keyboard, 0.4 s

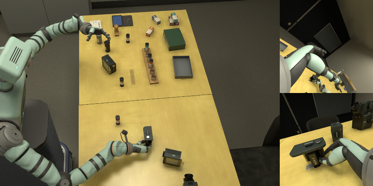R 67 1493 789, 43 56 70, 85 0 -52, 7, tips 13 25 105, 13 53 106, 5 38 54. L -185 1097 1152, 15 -16 -98, -99 -3 -15, 81, tips 13 10 103, 18 -89 104, 3 -89 105. Camera 2258, 1 80 60, 100 -2 0

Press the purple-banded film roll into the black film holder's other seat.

R> a2 s3 x1 middle 0 -1 5
